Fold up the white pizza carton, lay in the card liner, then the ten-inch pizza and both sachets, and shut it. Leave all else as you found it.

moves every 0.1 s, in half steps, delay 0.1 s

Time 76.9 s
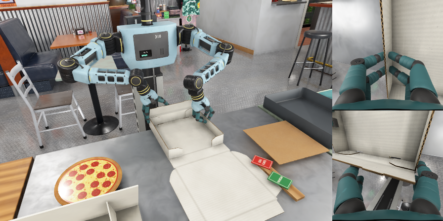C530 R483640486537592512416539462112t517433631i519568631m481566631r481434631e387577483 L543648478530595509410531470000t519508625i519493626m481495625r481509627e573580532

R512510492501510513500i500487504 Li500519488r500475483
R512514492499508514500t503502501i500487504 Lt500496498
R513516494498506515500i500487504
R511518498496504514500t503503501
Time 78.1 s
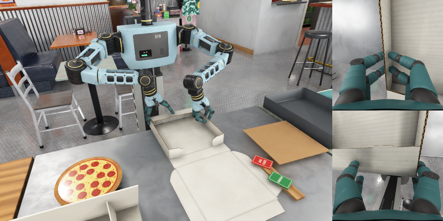C530 R485643484524597506408525469112t520433630i519566631m481566631r481434631e397578480 L542647478530595509410531471002t519509625i519490627m481492627r481510627e573580532

Rt498505503i500488504 L500472500t500511504i500489502m500486503r500511503
Rt498507503 L500462500t500511504i500487503m500484503r500510503
Rt498509504i500491503 L501458502500496500500t500508503i500490503m500489503r500507503
Rt499510504i500493502 L503458503498486501500i500495502m500496502r500505502
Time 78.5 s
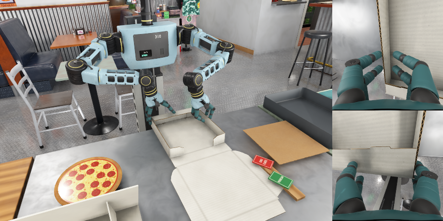C530 R486644484524597506408525469112t519429629i519562633m481566631r481434631e397578480 L542643478529595509409531471025t519520629i519479629m481479629r481520629e573578532

Rt499511504i500494502 L503458503494474502500t500503501i500499501
Rt499512505i500495502 L500460506493462504500m500501500
Rt499512505i500495502 L497460508491456505500t500501500
Rt499512504i500496501 L491464514491454505500r500501500
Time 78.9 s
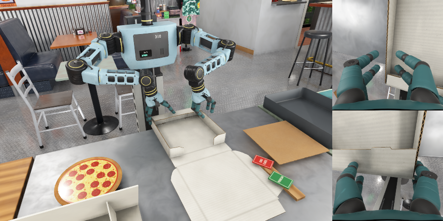C530 R486644484524597506408525469112t518430630i519563632m481566631r481434631e397578480 L542636478527596510413528459035t519525631i519474631m481475631r481524631e575576533

Rt500513504 L485470519491454505500
Ri500496501 L479478524493454504500
Rt500513504i500496501 L476484527493454504500
Ri500496501 L471490528491454505500
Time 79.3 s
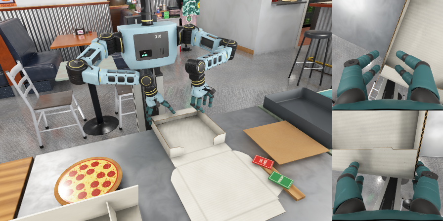C530 R486644484524597506408525469112t518432630i519564632m481566631r481434631e397578480 L540630481521597511427523435035t519525631i519474631m481475631r481525631e576576534

Rt500513504i500497501 L471492528491454505500
L470494529491454505500
L470496529492454507500
L470496529492454507500
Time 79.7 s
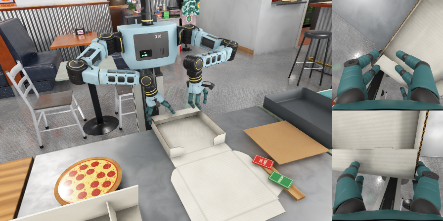C530 R486644484524597506408525469112t518433631i519565631m481566631r481434631e397578479 L535629486515598511448517416035t519525631i519474631m481475631r481525631e578577536

Ri500497501 L471496531492454507500
Rt500512504 L471496531493454504500
L471498531493454504500
Ri500498501 L471500528493454504500
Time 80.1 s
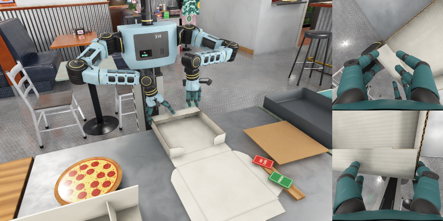C530 R486644484524597506408525468112t519434631i519565631m481566631r481434631e397578479 L530628491509599509473511404035t519525631i519474631m481475631r481525631e580579539

L471504528491456505500
L474512525491456505500
L480522520491454505500
Ri500497502 L489528512492454507500
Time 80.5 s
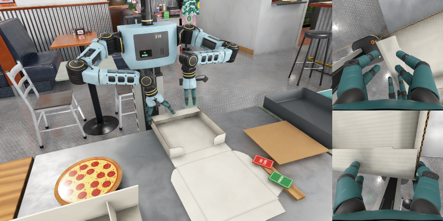C530 R486644484524597506408525468112t519434631i519566631m481566631r481434631e397578479 L525629496504600505499505400035t519525631i519474631m481475631r481525631e581581541

Rt499512504 L494524505492454507500
L497518503493464504500
L498508501496478501500
Rt500512504
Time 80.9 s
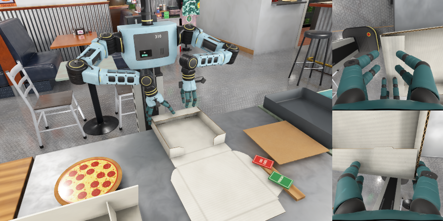C530 R486644484524597506408525468112t518434631i519567631m481566631r481434631e397578479 L523633497500600501526501403035t519525631i519474631m481475631r481525631e582584544

hold
hold
Rt500511504i500496501 L498500501
L498504501
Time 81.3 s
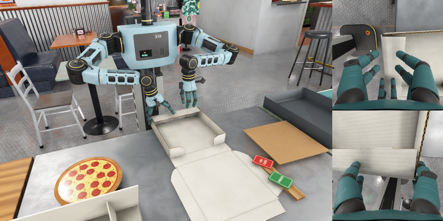C530 R486644484524597506408525468112t518435632i519567631m481566631r481434631e397578479 L523634497500600500530500405035t519525631i519474631m481475631r481525631e582584545

Ri500496501 L500526500503496503500
Ri500496501 L502550496505492503500
L502570493507490502500e492518499
Rt500510503 L502574493507490502500
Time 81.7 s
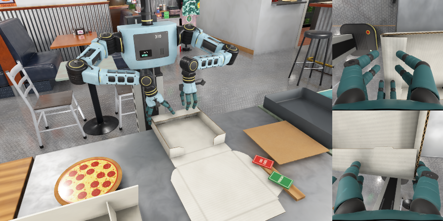C530 R486644484524597506408525468112t518435632i519566631m481566631r481434631e397578479 L523638497499600502532502405035t519525631i519474631m481475631r481525631e582586545

L502564496507494502500
R498500504t500501500 L501552502r500502501
R495480504500500503500t500495498 L500534503504498502500
R491460505t500491497i500499500 Lr500501501
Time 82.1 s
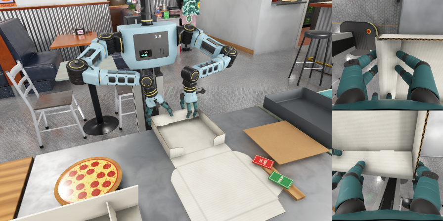C530 R486645484522597507408523469104t518444635i519564632m481566631r481434631e398579479 L524648495498600506536506407035t519525631i519474631m481475631r481525631e580589545

R488436505t500492497
R492424499m500498501r500501501
R514428482500498503500t500502501i500495502m500493503r500507503
R539442463498498507500t500502499i500500499m500497500r500503500 Lr500499500
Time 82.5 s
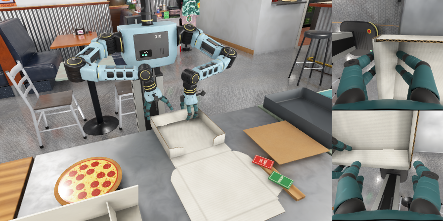C530 R484636485522597506408523469112t518435632i519563632m481566631r481434631e396575479 L524650495498600506536507407035t519526631i519474631m481474631r481527632e580590545

R562468443498498513500t500506502i500491503m500490503r500510503
R573490431495498515500t500502499i500500499m500499499r500501499
R577504427493498517500t500504501i500494501m500494501r500505501
R576514428493498517500t500510502i500484502m500484503r500516503 Li500502499r500498499
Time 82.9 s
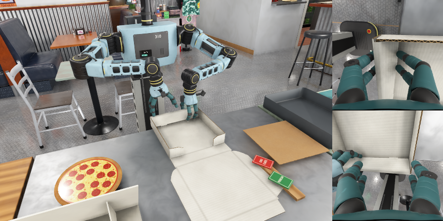C530 R493629476516599506407517467102t518440632i519558633m481559633r481441633e408571476 L524650495498600506536507407035t519526631i519474631m481474631r481527632e580590545

R562538440492498518500t500500499i500501500m500500499r500499500 L500502506t500494498i500510497m500509498r500490497
R545564455490498516500t500507501i500491501m500490501r500510501 L500502506497502500500t500494499
R524590476491498514500t500497498i500507497m500507497r500493497 L498500507
R511598491492498509500r500495497 L497500505496500498500t500495499i500508498m500508498r500492498
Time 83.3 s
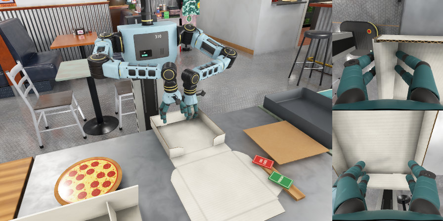C530 R504635465504600503406505465092t518444633i519552634m481552634r481447634e426572476 L524651496498600506536506407031t519524630i519477630m481476631r481524630e580590545

R502588499t500501499i500500499m500499499r500499499 L497500505t500494499i500509498m500509498r500491498
R498568501t500513501i500482501m500480501r500518501 L497500505496500498500t500494498i500509498m500509498r500490498
R497552503t500502500i500497500m500498500r500502500 L497500505t500493498i500510497m500510497r500490497
R497542503t500495499i500507498m500508498r500494498 L497500505496500498500i500510497m500510497r500490497
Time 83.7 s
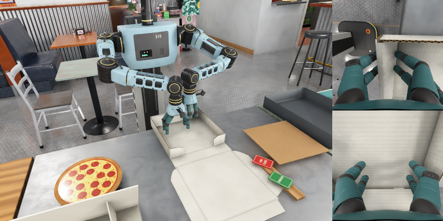C530 R505649463500600501407500465086t519448632i519550633m481549633r481449633e432578478 L524651496498600504536504407025t519521630i519480630m481480630r481521630e580590546

R498528501 Lt500494498i500511496m500511496r500489496
Rt500495499i500510498m500512498r500490498 L498500504496500498500t500494498i500511496m500511496r500489496
R493520498500500500500i500504499m500513498r500492498 L498500501t500494498r500488496
Rm500513498r500491498 L497500503496500498500t500493497i500510496m500511496r500487495
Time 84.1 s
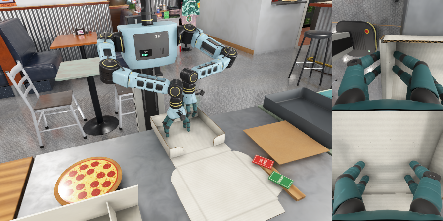C530 R506653464500600500407500464096t519444631i519556631m481549632r481447632e433580479 L523651497499600501536502407019t519519629i519484629m481483629r481518629e581590546

Rm500515497 L497500503495500497500t500492498i500511496m500512496r500486495
Rm500511497 L497498503490500495500t500492497i500513495m500513495r500485494
Rr500497499 L497498503488500495500t500491497i500513495m500513495r500483494
Rm500501500 L497498503488500495500t500490496i500514495m500514494r500482493
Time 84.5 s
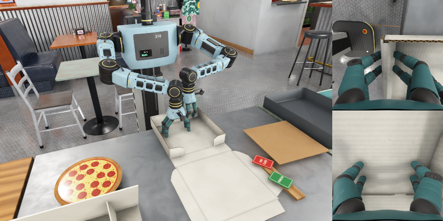C530 R506653464500600500407500464099t518442631i519557631m481562630r481440630e433580479 L523651497501600498536497407018t519518629i519485629m481484629r481518629e581590547

Ri500500501m500495502r500499500 Lt500489496i500515494m500515494r500481492
Rt501502501m500493502r500500501 Lt500488496i500515494m500516493r500479491
Rr500501501 Lt500487495i500516493m500517492r500478490
Rm500495501r500502501 Li500517492r500477489
